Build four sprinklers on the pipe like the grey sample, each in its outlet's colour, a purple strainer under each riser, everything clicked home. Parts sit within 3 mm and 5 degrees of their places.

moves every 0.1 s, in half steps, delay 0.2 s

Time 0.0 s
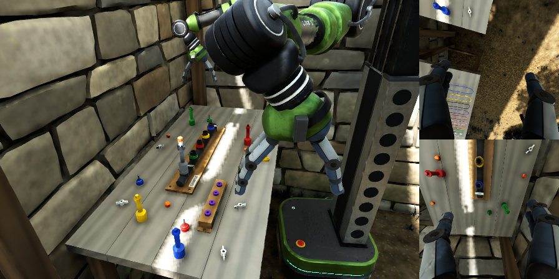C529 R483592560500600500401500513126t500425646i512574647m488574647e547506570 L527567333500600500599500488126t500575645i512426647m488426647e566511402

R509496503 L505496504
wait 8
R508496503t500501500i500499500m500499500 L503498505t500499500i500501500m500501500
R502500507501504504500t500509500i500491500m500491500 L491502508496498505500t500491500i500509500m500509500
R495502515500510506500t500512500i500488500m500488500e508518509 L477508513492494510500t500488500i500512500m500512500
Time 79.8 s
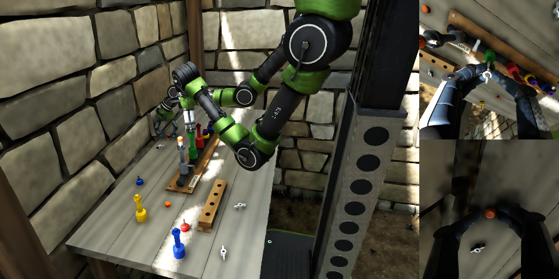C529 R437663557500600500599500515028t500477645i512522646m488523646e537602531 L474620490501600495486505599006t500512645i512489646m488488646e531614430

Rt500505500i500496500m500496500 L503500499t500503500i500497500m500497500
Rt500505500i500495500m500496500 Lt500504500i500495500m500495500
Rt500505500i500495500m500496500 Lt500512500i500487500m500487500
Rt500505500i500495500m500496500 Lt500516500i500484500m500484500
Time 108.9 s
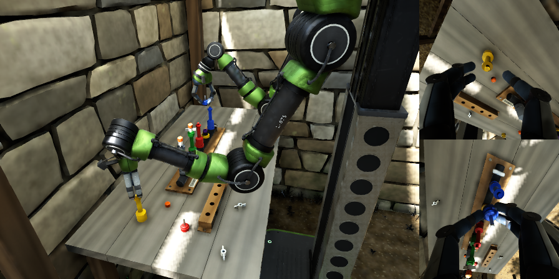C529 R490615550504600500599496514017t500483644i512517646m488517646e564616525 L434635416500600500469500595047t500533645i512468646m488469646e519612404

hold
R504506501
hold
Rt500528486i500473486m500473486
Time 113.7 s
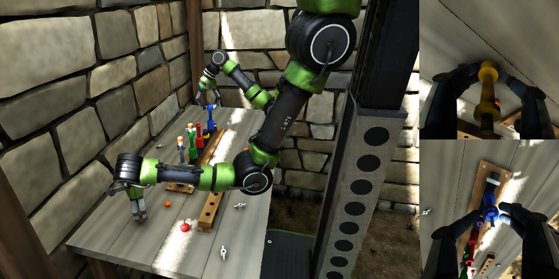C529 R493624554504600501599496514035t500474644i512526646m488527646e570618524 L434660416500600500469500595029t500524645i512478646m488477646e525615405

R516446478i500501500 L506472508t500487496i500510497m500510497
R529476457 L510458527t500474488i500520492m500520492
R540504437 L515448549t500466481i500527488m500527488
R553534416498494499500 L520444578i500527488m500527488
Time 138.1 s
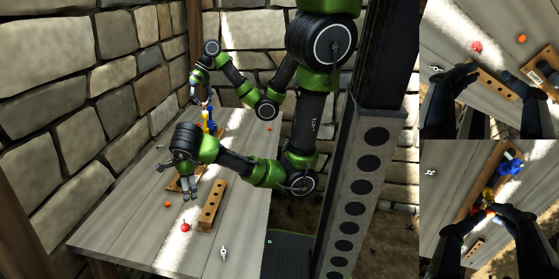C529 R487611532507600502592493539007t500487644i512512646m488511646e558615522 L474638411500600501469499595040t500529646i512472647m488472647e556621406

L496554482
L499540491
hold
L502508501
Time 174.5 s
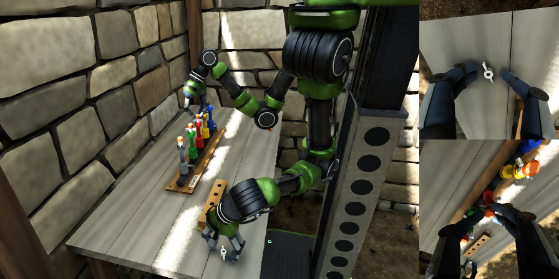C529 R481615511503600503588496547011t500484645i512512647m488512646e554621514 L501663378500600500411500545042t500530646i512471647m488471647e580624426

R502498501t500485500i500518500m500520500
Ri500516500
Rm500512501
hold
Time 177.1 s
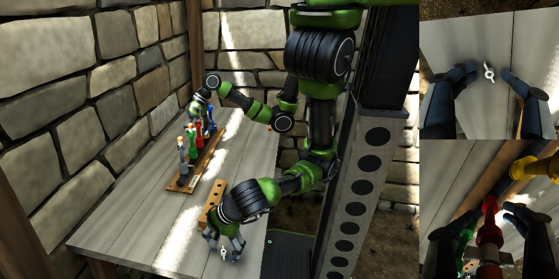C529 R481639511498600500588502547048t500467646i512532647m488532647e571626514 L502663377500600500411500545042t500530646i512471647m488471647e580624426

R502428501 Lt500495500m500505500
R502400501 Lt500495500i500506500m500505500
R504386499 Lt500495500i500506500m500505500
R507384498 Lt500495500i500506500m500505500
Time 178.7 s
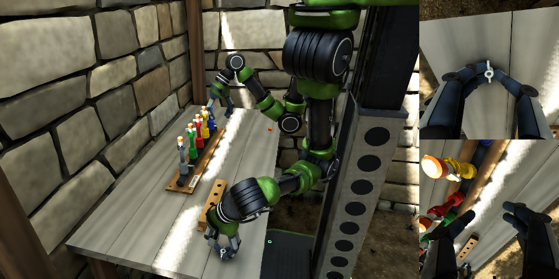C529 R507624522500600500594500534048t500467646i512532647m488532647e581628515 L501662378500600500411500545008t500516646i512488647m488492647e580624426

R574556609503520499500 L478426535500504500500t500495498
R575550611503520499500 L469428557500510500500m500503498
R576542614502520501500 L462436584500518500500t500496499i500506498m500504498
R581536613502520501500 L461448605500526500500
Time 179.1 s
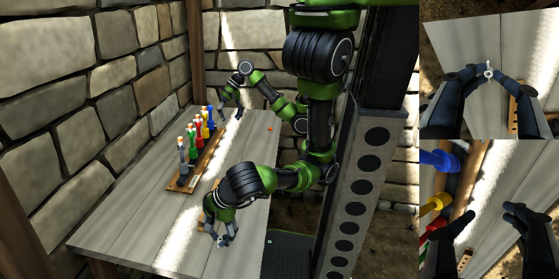C529 R520634539500600499597500523048t500467646i512532647m488532647e597628509 L499651381500600500411500546006t500514645i512488647m488492646e579625423

R586530610502518501500 L466460622500532500500t500495498
R594524605503518499500 L474468628500536500500t500493497i500506497m500504498
R606516594503516499500 L483474633502538501500i500507497m500505498
R617510579501516498500 L491476636503542499500t500493497
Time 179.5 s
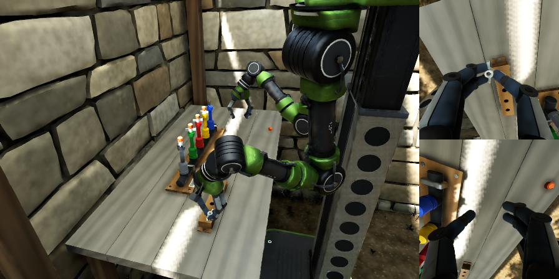C529 R533640558499600499599501512048t500467646i512532647m488532647e599628503 L492643399500600499419501559006t500514645i512489647m488492646e579626415

R626508552501514498500 L497478636503544499500i500508497
R630508526501514498500 L502478635501546498500
R621520496501512498500 L508476635500546500500
R606532478501510498500 L510476634500546500500
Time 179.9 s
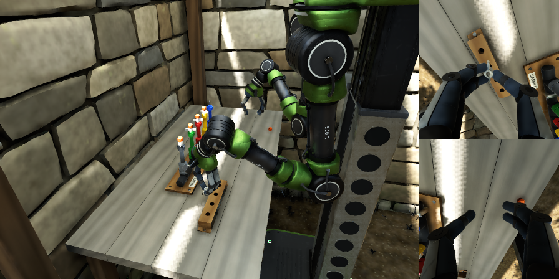C529 R552642570499600499600501503048t500467646i512532647m488532647e595628500 L490639421501600498435502576005t500513645i512489646m488493646e576627407

R582550470 L515474633503546499500
R556558472 L515474633503546499500
R532560481 L517472634501546498500
R516552490501500498500 L519470635500544500500
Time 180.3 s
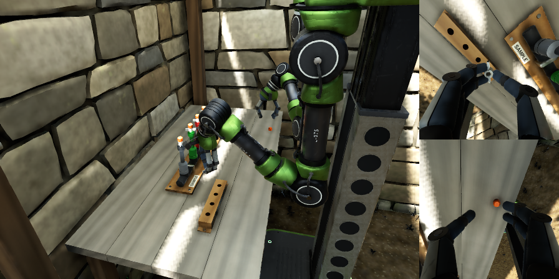C529 R569648568499600500600501497048t500467646i512532647m488532647e592626489 L492635444500600497458502591005t500513645i512489646m488493646e567628404

R508534496 L521468633500542500500
L521468633501540498500
L522466631501540498500
L520464631501538498500
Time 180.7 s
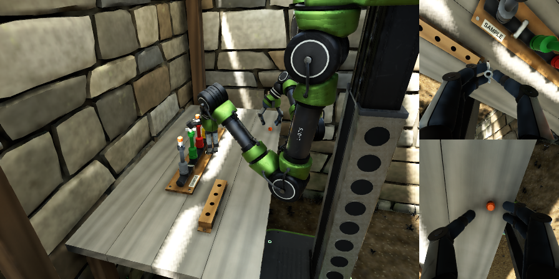C529 R572656566500600500600500497048t500467646i512532647m488532647e591624483 L495630466500600497482503598005t500513645i512489646m488493646e554628410

L520462631500534500500
L520460631500532500500
L518460630500530500500
L516458630502528501500
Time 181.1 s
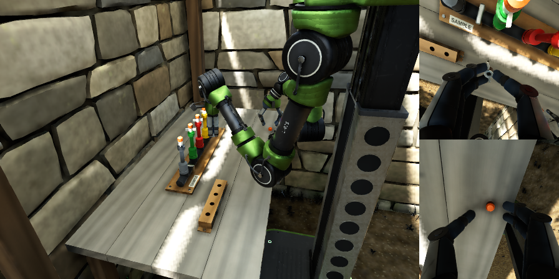C529 R572657566500600500600500497048t500467646i512532647m488532647e591624482 L498624488500600496503504600005t500513645i512489646m488493646e542625424

L514458629502524501500i500509496m500504499
L512456628502522501500
L508456629500520500500
L504456628500518500500
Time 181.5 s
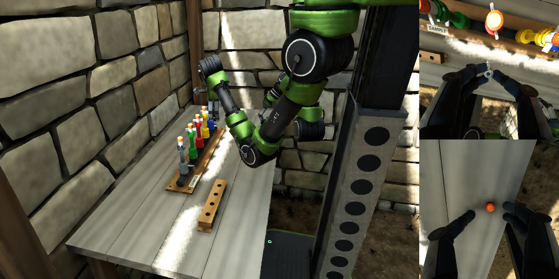C529 R572657566500600500600500497048t500467646i512532647m488532647e591624482 L500617510499600495519505598005t500513645i512489646m488492646e535619440

L498456628
L490458625502506501500
L481464620
L476474610
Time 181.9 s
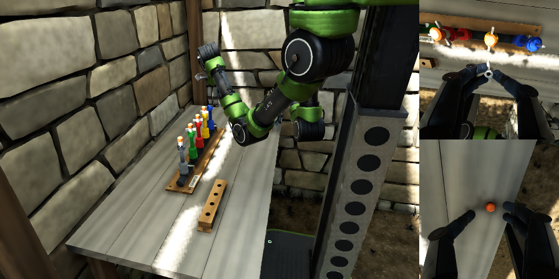C529 R572657566500600500600500497048t500467646i512532647m488532647e591624482 L501610532499600495528506596005t500513645i512490646m488493646e530608457

L472490590
L474506565
L479520537
L488528517
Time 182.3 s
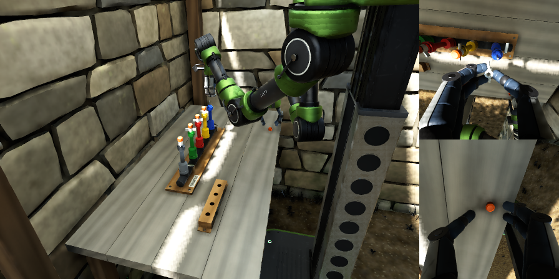C529 R572657566500600500600500497048t500467646i512532647m488532647e591624482 L497606551499600495529506596005t500513645i512490646m488493646e526596470

L494522504t500496499i500507497m500502499
hold
hold
Li500506498
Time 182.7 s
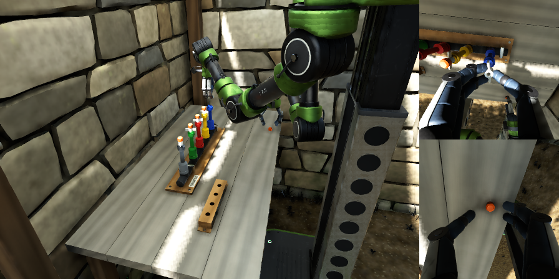C529 R572657566500600500600500497048t500467646i512532647m488532647e591624482 L494610555498600495528505596006t500514645i512490646m488492646e526593472

hold
hold
hold
hold
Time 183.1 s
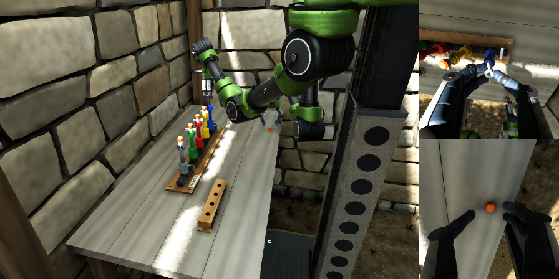C529 R572657566500600500600500497048t500467646i512532647m488532647e591624482 L494611555498600496528505596006t500514645i512490646m488493646e526594472

R499498496 L502498494
hold
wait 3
R503516497t500506500i500495500m500494500 L501506496
R503532497 L504512495
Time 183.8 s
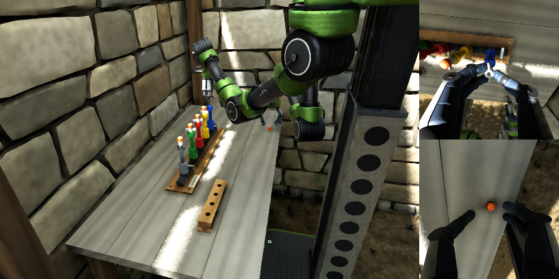C529 R572657566500600500600500497048t500467646i512532647m488532647e591623482 L494611554498600496528505596006t500514645i512490646m488493646e526594472

R503532497t500506500i500495500 L504520495
R501520496t500506500i500495500m500495500 L504522495
R501514496t500503499i500498499m500497499 L501530496
R501516498t500507498i500495499m500495499 L501536498
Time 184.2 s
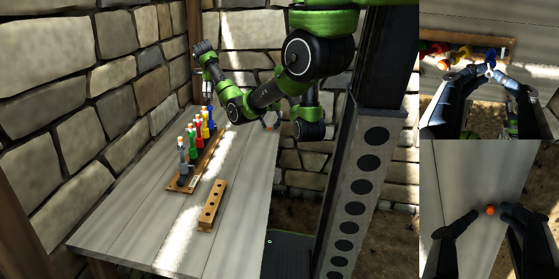C529 R572661566500600500600500497037t500472646i512527647m488526647e591623481 L494613554498600496528505596006t500514645i512490646m488493646e526595471

Rt500502500i500499500m500499500 L501534498
R501506498t500504499i500497500m500497500 L501524496
Rt500498501i500500501m500500501 L501512496
hold
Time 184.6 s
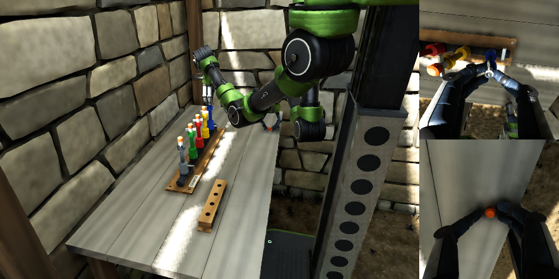C529 R572663566500600500600500497028t500478645i512524646m488523646e591623480 L494619554498600495528505596006t500514645i512490646m488493646e527597469

Rm500501500
hold
hold
Rt500505500i500494500m500495500 Lt500497499i500503499m500501500
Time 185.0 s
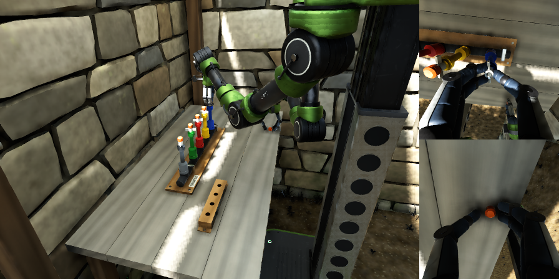C529 R572663565500600500600500497030t500476646i512524647m488523647e591623480 L494620554498600496528505596006t500514645i512490646m488493646e527598469

Lt500501500i500501500m500500501
Rt500506500i500494500m500495500 Lt500502500i500498500m500498500
Rt500505500i500494500m500495500 Lt500503500i500497500m500497500
Rt500505500i500494500m500495500 Lt500504500i500496500m500495500
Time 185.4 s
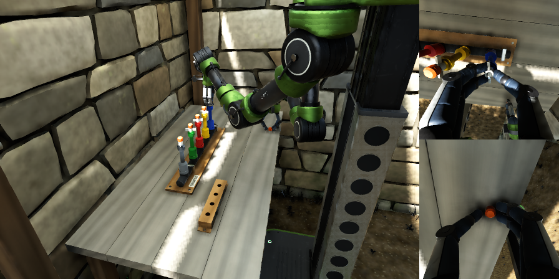C529 R572663565500600500600500497022t500480646i512519647m488519647e591623480 L494620554498600496528505596007t500515645i512489646m488492646e527598469

Rt500505500i500494500m500495500 Lt500508500i500491500m500488500
Rt500505500i500494500m500495500 Li500490500m500487500
Rt500501500i500499499m500495500 L503498499
Rt500505498i500495498m500497499
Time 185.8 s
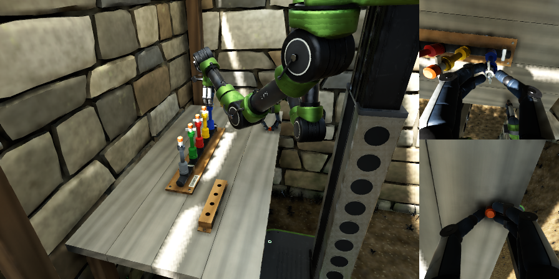C529 R572663565500600500600500497012t500485646i512514647m488514647e591623480 L494620554498600496528505596020t500521645i512483646m488485646e527598469

Rt500513494i500489495m500492496
Rt500520490i500484493m500487493
Rt500521489i500482492m500484493
hold
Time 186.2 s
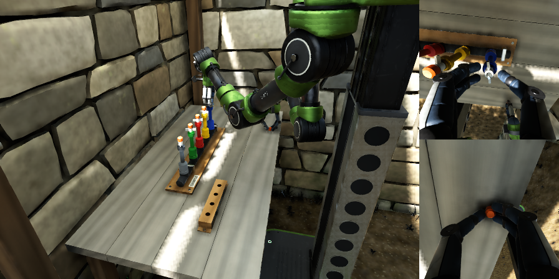C529 R572663565500600500600500497009t500487645i512513647m488512646e591623480 L495620554498600496528505596030t500524645i512477646m488477646e527598469

Rt500519491
Ri500482492m500484493 L501490498
L501476498
L498456493
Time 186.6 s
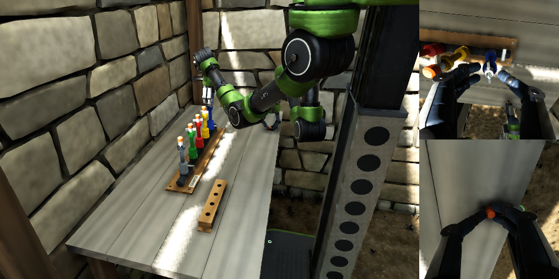C529 R572663565500600500600500497007t500488644i512513647m488512646e591623480 L495620554498600496528505596030t500524645i512477646m488477646e527598469

L493440483
R501490498 L481430462500498500500
R501474498 L468428432500494500500
R498452499 L453436407501486498500
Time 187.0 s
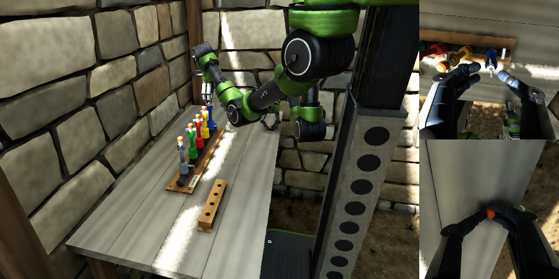C529 R572663566500600500600500497007t500488644i512513647m488512646e591623480 L494613553498600496528505596030t500524645i512477646m488477646e526596470

R496432501 L445450387501476498500
R485414508 L438466376501468498500
R470400515 L437480372500460500500
R447398527 L436492369500456500500
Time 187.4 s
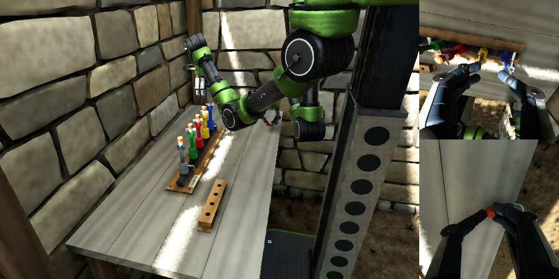C529 R572655566500600500600500497007t500488644i512513647m488512646e591623482 L486603538499600496520504598030t500524645i512477646m488477646e522598466

R425406536 L438500370500454500500
R403418539 L436506369500456500500
R388430539500502500500 L436510369502458501500
R377438533501502498500 L436512369502462501500
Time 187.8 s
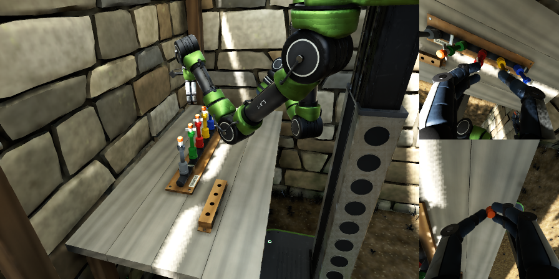C529 R562639571500600500600500497007t500488644i512513647m488512646e593627495 L475602516500600497495503600030t500524645i512477646m488477646e518604455

R374444526501504496500 L436514369502466501500
R370446516 L435514371500472500500
R370448505499502496500 L433512372500478500500
R369448495 L430510374500482500500
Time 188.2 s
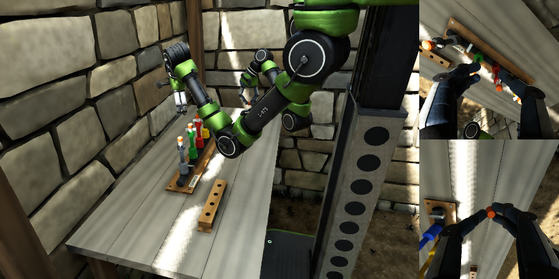C529 R542629577503600500600497496007t500488644i512513647m488512646e590629515 L464604495500600499473501596030t500524645i512477646m488477646e516610443

R372448481499498496500t500518492i500481492m500483492 L430504374502486501500
R374446467 L429500376
R380446450501498498500 L429492382502494501500
R389450436501498498500 L434484394
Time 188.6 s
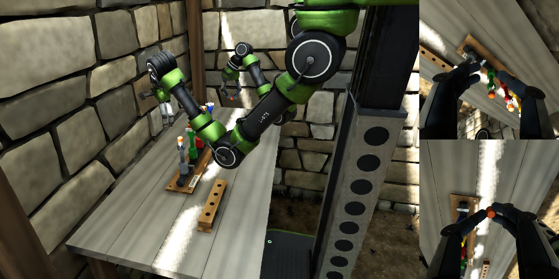C529 R520621576506600499600494496007t500488644i512513647m488512646e577626529 L452605474501600500463500593030t500524645i512477646m488477646e512612432

R401456423 L443478412
R419464421 L454478434499498502500
R437472422 L470486456
R458484436 L483492475
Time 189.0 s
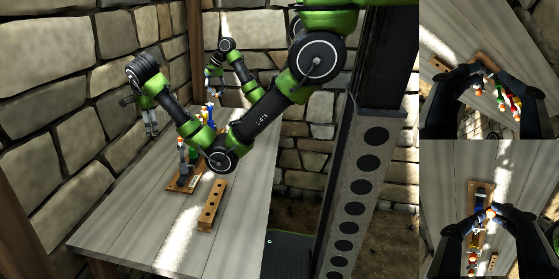C529 R501613565507600500600493497007t500488645i512512647m488512646e563622533 L441603457501600501462500592030t500524645i512477646m488477646e506610424

R475494454
R488502473
R496502486
hold
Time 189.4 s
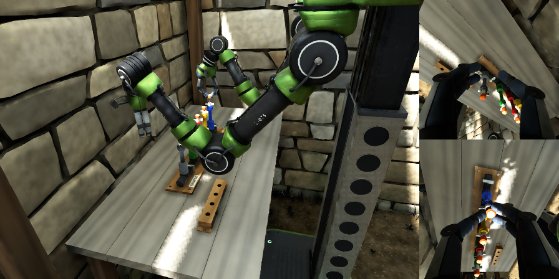C529 R494610555507600500600493497007t500488645i512512647m488512646e556620530 L438602453500600500461500592030t500524645i512477646m488477646e503608421

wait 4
R502500501 L502500501
hold
hold
R503506499504500501500
R503514497508500501500
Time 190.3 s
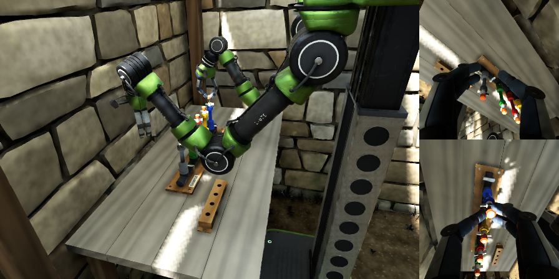C529 R493611554507600500600493497007t500488645i512512647m488512646e557621529 L438602453500600500461500592030t500524645i512477646m488477646e503608421

R503520497510500501500
R501522496
R501520498
R500516500 L502498501
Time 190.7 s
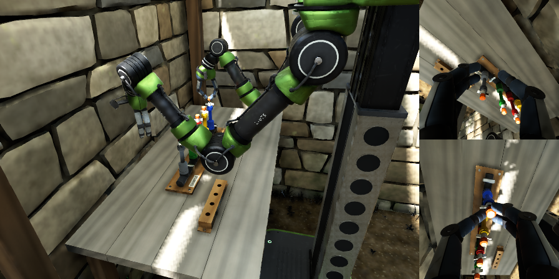C529 R493613554507600503600494497007t500488645i512512647m488512646e558622528 L438602453500600500461500592030t500524645i512477646m488477646e503608421

R502508501
hold
hold
R502502501t500514494i500486494m500488495
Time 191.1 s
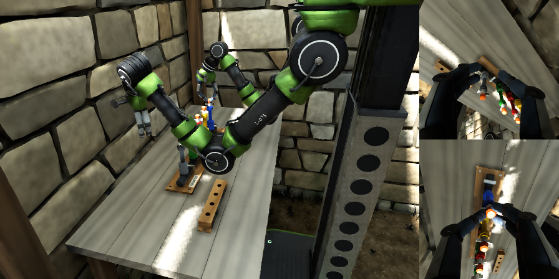C529 R493615554506600505600494497007t500488645i512512647m488512646e560622527 L438602453500600500461500592030t500524645i512477646m488477646e503608422

R502500501t500505498i500495498m500496498
Rt500499500i500501500m500501500
Rt500498500i500502500m500502500
Rt500497500i500503500m500503500
Rt500496500i500504500m500504500
Rt500487500i500514499m500513500
Rt500483500i500517499m500520500
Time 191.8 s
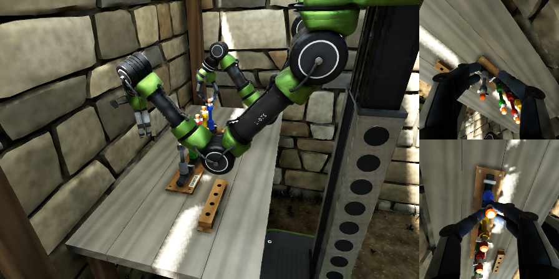C529 R493615554506600505600494497012t500485645i512515647m488514646e560622527 L438602453500600500461500592030t500524645i512477646m488477646e503608422

Ri500514500m500514501
Rt500492500i500507500
R504502499499500502500
R504508499499500504500
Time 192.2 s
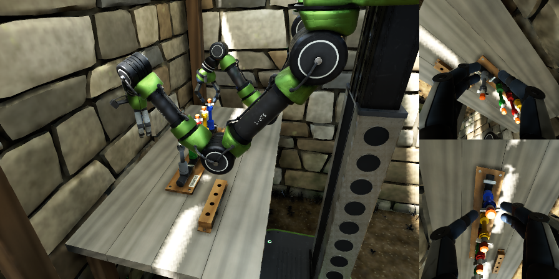C529 R493616554506600505600494497043t500470645i512530646m488530646e560623527 L438602453500600500461500592030t500524645i512477646m488477646e503608422

R506522500496500507500
R506536500493500508500
R506554500493500508500
R506568500494500506500
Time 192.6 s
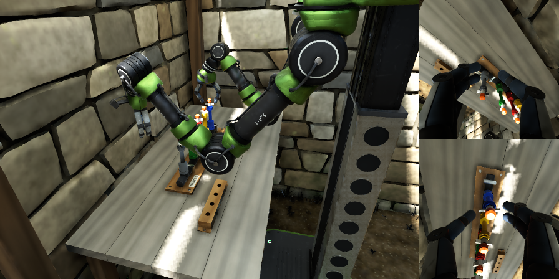C529 R493617554505600504600496497047t500467645i512532646m488532647e562623526 L438602453500600500461500592030t500524645i512477646m488477646e503608422

R504574499496500505500
R504574499
R503562499
R503552499
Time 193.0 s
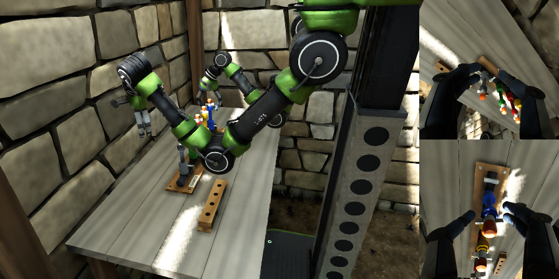C529 R494627554501600500600499497047t500467645i512532646m488532647e571626523 L438602453500600500461500592030t500524645i512477646m488477646e503608422

R503538499
R503530499
R503526499
R503526499
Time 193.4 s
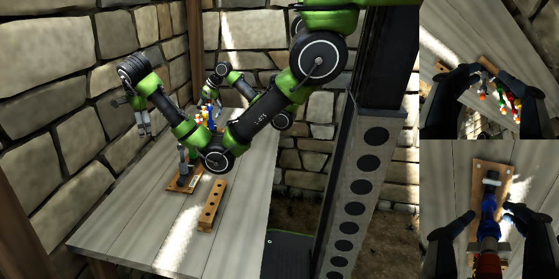C529 R494637554500600500600500497047t500467645i512532646m488532647e577627520 L438602453500600500461500592030t500524645i512477646m488477646e503608422

R503530499
R502532501
R503534499
hold
